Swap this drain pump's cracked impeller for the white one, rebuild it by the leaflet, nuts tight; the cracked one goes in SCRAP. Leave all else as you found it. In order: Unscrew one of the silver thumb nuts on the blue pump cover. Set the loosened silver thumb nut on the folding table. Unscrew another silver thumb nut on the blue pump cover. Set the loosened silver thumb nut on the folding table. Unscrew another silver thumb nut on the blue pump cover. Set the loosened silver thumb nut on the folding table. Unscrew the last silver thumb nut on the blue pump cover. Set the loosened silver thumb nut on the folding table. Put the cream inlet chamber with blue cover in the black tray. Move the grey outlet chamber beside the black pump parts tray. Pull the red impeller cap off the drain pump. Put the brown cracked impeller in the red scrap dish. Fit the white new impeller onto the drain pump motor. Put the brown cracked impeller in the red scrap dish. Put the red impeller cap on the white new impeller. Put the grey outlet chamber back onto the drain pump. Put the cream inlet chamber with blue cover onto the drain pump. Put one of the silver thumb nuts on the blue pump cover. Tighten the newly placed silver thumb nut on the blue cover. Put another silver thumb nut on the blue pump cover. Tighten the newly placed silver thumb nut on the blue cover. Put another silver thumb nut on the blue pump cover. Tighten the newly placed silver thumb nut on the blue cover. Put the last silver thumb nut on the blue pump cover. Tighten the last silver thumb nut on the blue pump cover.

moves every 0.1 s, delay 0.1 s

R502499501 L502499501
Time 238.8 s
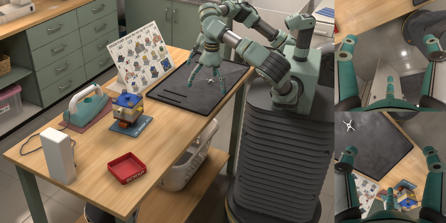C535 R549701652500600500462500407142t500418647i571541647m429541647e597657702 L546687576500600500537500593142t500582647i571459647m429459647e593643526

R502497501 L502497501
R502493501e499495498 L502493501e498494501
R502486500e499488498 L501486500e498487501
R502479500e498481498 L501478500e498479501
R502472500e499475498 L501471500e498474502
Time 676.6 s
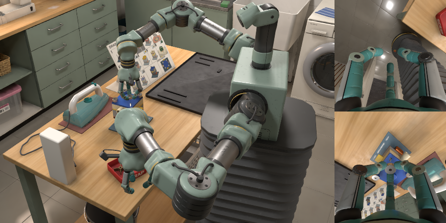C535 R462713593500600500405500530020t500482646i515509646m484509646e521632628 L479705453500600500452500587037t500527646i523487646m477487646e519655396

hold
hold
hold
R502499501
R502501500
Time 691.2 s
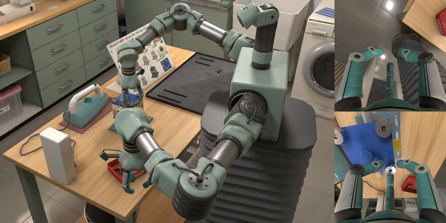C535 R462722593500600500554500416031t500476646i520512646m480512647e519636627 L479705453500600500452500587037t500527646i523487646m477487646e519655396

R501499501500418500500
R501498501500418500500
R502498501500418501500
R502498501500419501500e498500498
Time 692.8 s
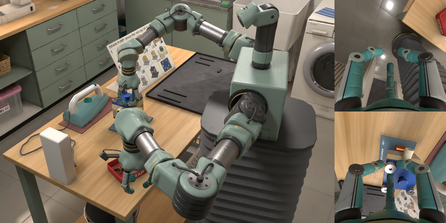C535 R462722593499600500422500563031t500476646i520512646m479512647e519637628 L479705453500600500452500587037t500527646i523487646m477487646e519655396

R502499501500453500500t500504500i496498500
Rt500504500i496498500m505497499
Rt500504500i501500500m505497500
R502499501500496500500t500499500
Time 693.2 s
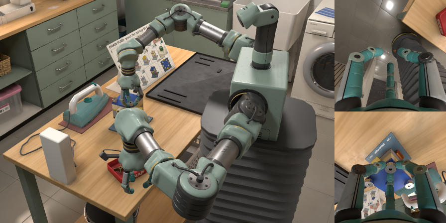C535 R462722593500600500401500510023t500480646i517511647m484509647e519638628 L479705453500600500452500587037t500527646i523487646m477487646e519655396

Rt500504498i494495497m505497497
Rt500508496i487491494m510495494
Rt500509496m511494493
R502498500
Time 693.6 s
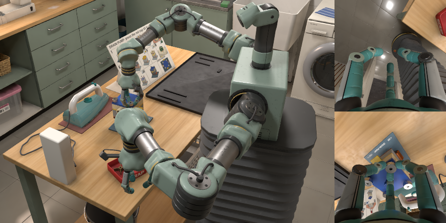C535 R462722593500600500400500507020t500482646i517511646m486508646e519638628 L479705453500600500452500587037t500527646i523487646m477487646e519655396

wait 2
R502498500500512500500t500509496i487491493m512494493
R502498500500526500500t500510495i485490492m513493492
R502498500500546500500t500508497i488492495m510494495e498499496
R502498500500562500500i488493494m509494495
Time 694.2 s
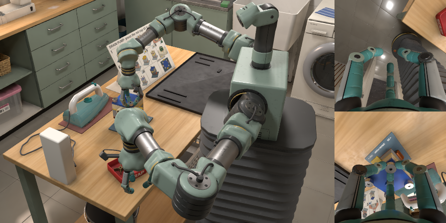C535 R462722593500600500401500516019t500482646i517510646m487508646e519638628 L479705453500600500452500587037t500527646i523487646m477487646e519655396

R502498500500573501500
R501498500500579501500t500509496i487492493m510494494
R501498501499581501500t500510495i486492492m512493493
R501498501499582501500t500512495i485491492m514493492
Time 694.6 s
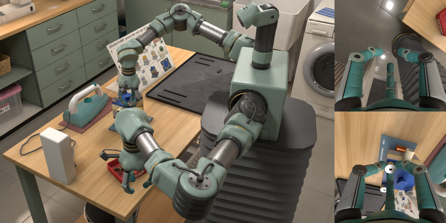C535 R463722593500600500434500575019t500482646i517510646m486507646e519637628 L479705453500600500452500587037t500527646i523487646m477487646e519655396

R501498501499582500500t500512494i484490491
R500498501500582500500e498499496
R500498502500582500500i485491492
R500498502500582500500
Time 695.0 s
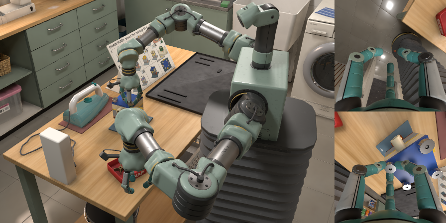C535 R463722593500600500514500599019t500482646i516510646m486507646e519637628 L479705453500600500452500587037t500527646i523487646m477487646e519655396

R500498503500582501500
R500498503500582501500
R500498503500582501500
R501498504500582500500
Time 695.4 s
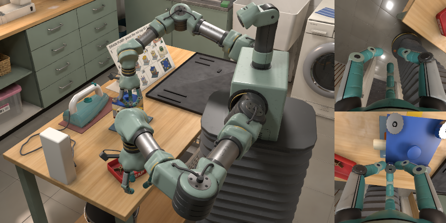C535 R463722592500600500584500554019t500482646i516511646m486507646e519637627 L479705453500600500452500587037t500527646i523487646m477487646e519655396

R501498504500582500500
R501498504500583500500e498500497
R502498504500583500500e498498496
R502498504500583500500i486489492m516493491
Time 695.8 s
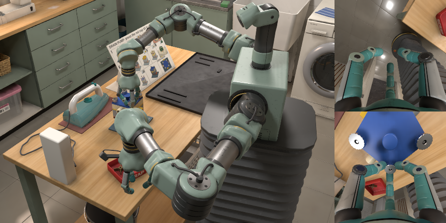C535 R462722592500600500596500471019t500482646i515511646m485507646e519637627 L478705453500600500452500587037t500527646i523487646m477487646e519655396

R502498504500582500500
R503498504500582500500
R503498504500582500500
R503498503500582500500
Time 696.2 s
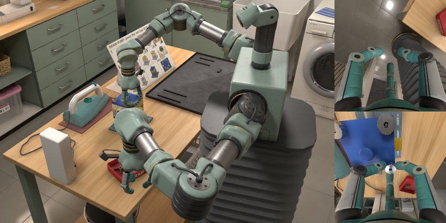C535 R462722592499600500540500408019t500482646i515511646m486508646e519636627 L478705453500600500452500587037t500527646i523487646m477487646e519655396

R503498503500582500500
R504498503499580500500
R504498502499570500500
R504498502499557500500t499509496i489491494m512494494
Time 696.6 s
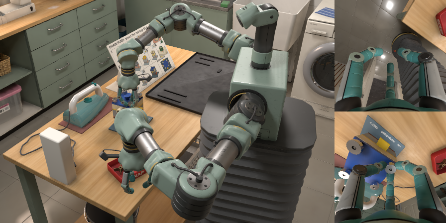C535 R462722593499600500456500410019t500483645i516511646m486508646e519636627 L478705453500600500452500588037t500527646i523487646m477487646e519655396

R503498502500537500500t500503499i496497498m504498498
Rt500499500i501500500m499500500
R503498501t500498500i501501500m498501500
R503499501500501500500t500496500i502501500m497501500
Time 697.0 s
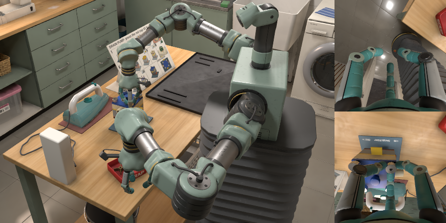C535 R462722593499600500419499442021t500482646i517512647m485509646e519636627 L479705453500600500452500588037t500527646i523487646m477487646e519655396

R502499501500489500500t500496500i502501500m497501500e497499495
R502499501500475500500t500498500
R501499501500455500500t500499500
R501499500500438500500m498501500
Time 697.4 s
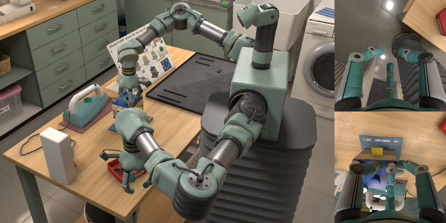C535 R462722593499600500423499436028t500478646i519513647m482510647e519636627 L479705453500600500452500587037t500527646i523487646m477487646e519655396

R502499500501426500500t500499501i501500500m497502500
R502499501501421500500t500498501i501499500
R502499501501419500500
R502499501500419500500i501499500
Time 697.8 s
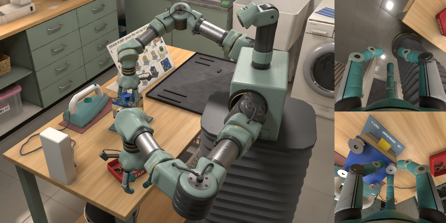C535 R462722593499600500482500402031t500477646i520513647m479512647e519636627 L479705453500600500452500587037t500527646i523487646m477487646e519655396

R501499501500419500500t500499500
R501499501500418500500
R501499501501418500500
R502498500501418500500
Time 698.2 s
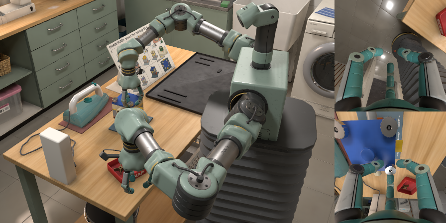C535 R462722593500600500562500422033t500476647i521512647m479512647e519637627 L479705453500600500452500587037t500527646i523487646m477487646e519655396

R502498500501418500500
R502498500500418500500
R501499501500418500500
R501499501500418500500
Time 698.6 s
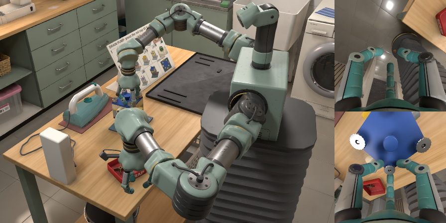C535 R462722593500600500600500497033t500476647i521512647m479512647e519637627 L479705453500600500452500587037t500527646i523487646m477487646e519655396

R501499501500418500500
R502499500500418500500
R502499500500418500500
R501499501500418500500i503499500
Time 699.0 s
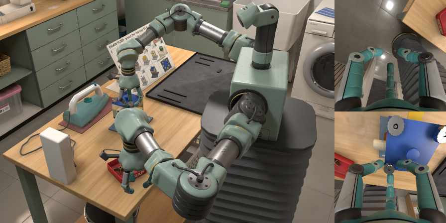C535 R463722593500600500567500574032t500476647i519513647m479512647e519637628 L479705453500600500452500587037t500527646i523487646m477487646e519655396

R501500501500418500500e499500498
R501499501500419500500
R502499501500418500500
R502498500500418500500
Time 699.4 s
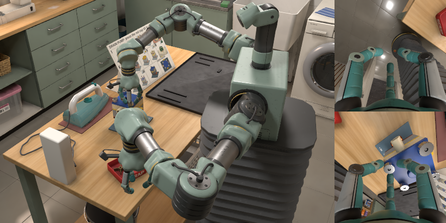C535 R462722593500600500487500599033t500476647i522512647m479512647e519637627 L478705453500600500452500587037t500527646i523487646m477487646e519655396

R502498501500418500500
R502499501500420500500t500504500i496498500m504498500
R501499501500430500500t500505500m505497500
R501499501500443500500t500505500i496498500
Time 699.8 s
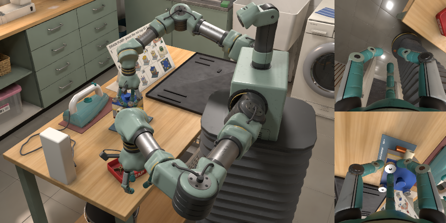C535 R462722593500600500416500555032t500476647i521512647m479512647e519637628 L479705453500600500452500587037t500527646i523487646m477487646e519655396

R501499500500463500500t500505500i495497500m505497500
Rt500501500i499500500m505497500
Rm505497500
R502499501t500504498i496497498m503498498
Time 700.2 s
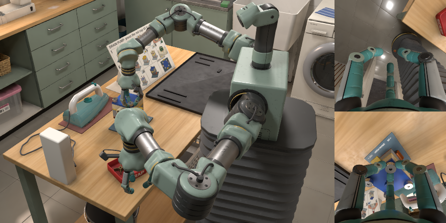C535 R462722593500600500400500508022t500481647i518511647m485509647e519637628 L479705453500600500452500587037t500527646i523487646m477487646e519655396

R502499501500500500500t500509496i490493495m508496495
Rt500511495i486491493m511494493
Rt500510496m511494494
hold
R502498500500502500500t500511495i486490492m513493493
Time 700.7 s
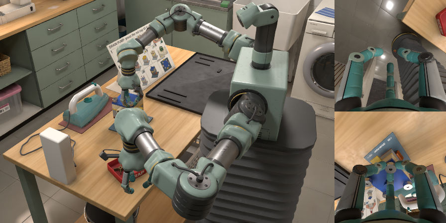C535 R462722593500600500400500506019t500482646i517511647m486508646e519637628 L479705453500600500452500587037t500527646i523487646m477487646e519655396

R502498500500512500500t500513495i484488491m515492492
R502498500500526500500t500513494m515491491
R502498500500546501500
R502498500500562501500i483488490
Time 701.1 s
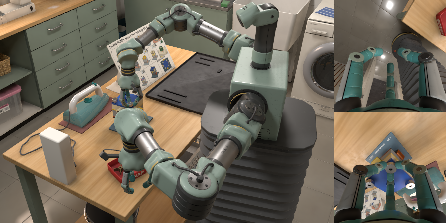C535 R462722593500600500402500521019t500482646i517510647m487508646e519637628 L479705453500600500452500587037t500527646i523487646m477487646e519655396

R501498500500573501500e498500497
R501498501499578500500
R501498501499581500500t500515493i481487489m517490490
R501498501499582500500t500517491i479486487m519489488
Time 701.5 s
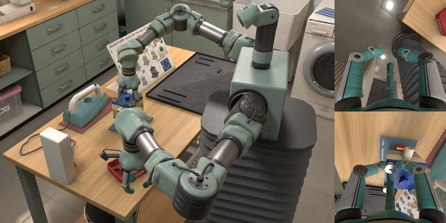C535 R463722593500600500442500582019t500482647i516510646m487508646e519637628 L479705453500600500452500587037t500527646i523487646m477487646e519655396

R500498501500582501500t500519490i478485485m521489486
R500498502500582501500e498499497
R500498502500582501500i478485486
R500498502500582500500
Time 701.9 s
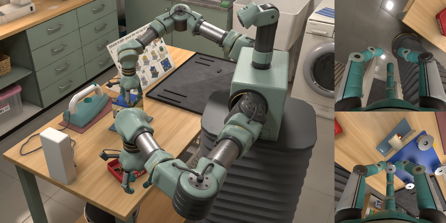C535 R463722593500600500525500597018t500482647i516510646m487507646e519637628 L479705453500600500452500587037t500527646i523487646m477487646e519655396

R500498503500582500500
R500498503500582500500
R500498504500582500500
R501498504500582501500
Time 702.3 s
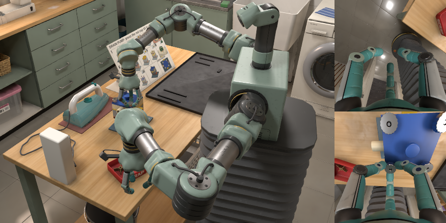C535 R463722592500600500590500544018t500482646i515510646m486507646e519637627 L479705453500600500452500587037t500527646i523487646m477487646e519654396

R501498504500583501500e499498497
R501498504500583500500i480484486m522489486
R502498504500583500500
R502498504500582500500
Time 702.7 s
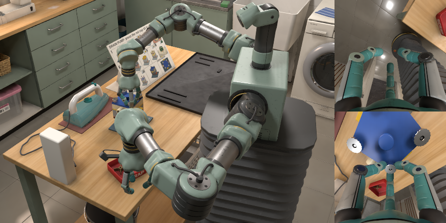C535 R462722592499600500592500460018t500482646i515510646m486508646e519637627 L479705453500600500452500587037t500527646i523487646m477487646e519654396

R503498504500582500500
R503498504500582500500
R503498504500582500500
R504498504499583500500
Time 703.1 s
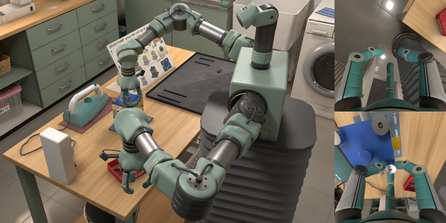C535 R462722592499600500530500405019t500483646i517509646m487509646e519636627 L478705453500600500452500587037t500527646i523487646m477487646e519655396

R504498503499583500500
R503498503499581500500i476489486m518481486
R503498502499570499500t500517491i474494487m515476486e497499495
R503498501499557499500i472497487m513474486
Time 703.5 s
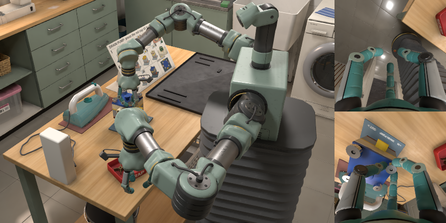C535 R462722593499600500447499415019t500484646i519501645m491516645e519637627 L479705453500600500452500588037t500527646i523487646m477487646e519655396

R502498501500537500500i473502488m513472486
R501498502i474506489m511470486
R501499501500498500500t501517491i474507489m511468485
Rt501517491i473508489m510467485
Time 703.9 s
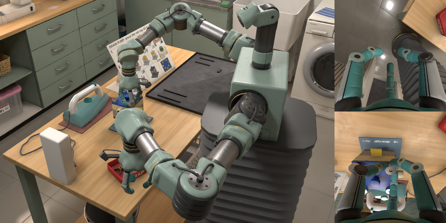C535 R463722593499600500418499442018t500484646i517499645m492517645e519636627 L479705453500600500452500587037t500527646i523487646m477487646e519655396

Rt501517491i473509489
hold
hold
hold
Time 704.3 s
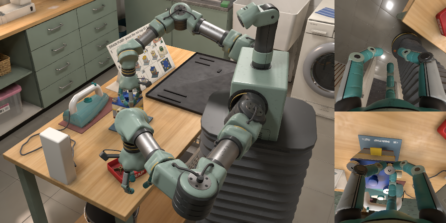C535 R463722592500600500423499436018t500482646i513508646m489514646e519636626 L479705453500600500452500587037t500527646i523487646m477487646e519655396

Rt501514493i484496492m513478488
Rt500505498i494500498m505493497
R502500503500500500500t500499500i501500500m500501500
R502500503t500498500i501502500m498501500
R502500503500500500500t500497500i502502500m496500500
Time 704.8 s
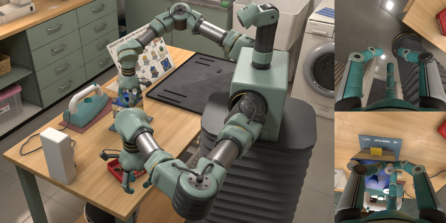C535 R463722592500600500423499436021t500481646i516508646m489516646e519636626 L479705453500600500452500587037t500527646i523487646m477487646e519655396

Rt500496500i502503500m496500500
Rt500496500i504504500m492500500
Rt500497500i505503500m492499500
Rt500497500i504502500m492499500
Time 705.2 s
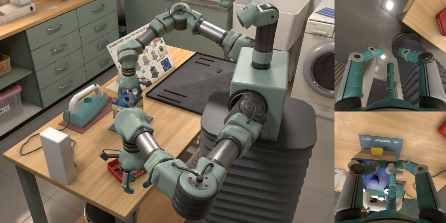C535 R463722593500600500423500436030t500477646i519512646m483516646e519636627 L479705453500600500452500588037t500527646i523487646m477487646e519655396

Ri502500500m496497500
Rt500498500m499498500
R502498500t500501500i498499500
R502494500t500508497i490495496m509495496
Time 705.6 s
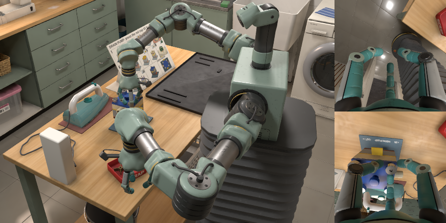C535 R463722593500600500423500436035t500475646i522513646m478513646e519636627 L479705453500600500452500587037t500527646i523487646m477487646e519655396

R502488500t500511496i487493494m512493495
R501477500t500501499i497498498m503498498
R503467502t500482503i514508502m486508502
R508460506t500471503i525515503m476514503
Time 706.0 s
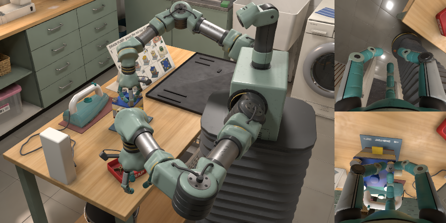C535 R463719593500600500423500436022t500481644i516509644m483510643e519634627 L478705453500600500452500587037t500527646i523487646m477487646e519655396

R517459512t500475502i524514503m477513503
R530467521t500486500m486508501
R543476531
R555487539
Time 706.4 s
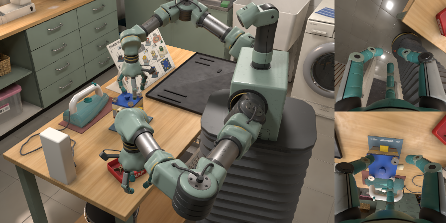C535 R468708596499600500423499436078t500453647i540523647m460523647e525627630 L479705453500600500452500587037t500527646i523487646m477487646e519655396

R562493544
R566497547i500500499e557503552
R567498548e561515554
R568499548e565527555
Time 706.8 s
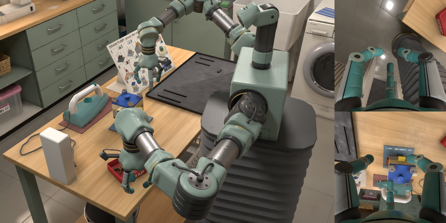C535 R486705610499600500423499436079t500452647i541524647m459524647e540623644 L479705453500600500452500587037t500527646i523487646m477487646e519655396

R568499548e568528549
R568499548e572532544
R568499548e575532537
R568499547e577537531
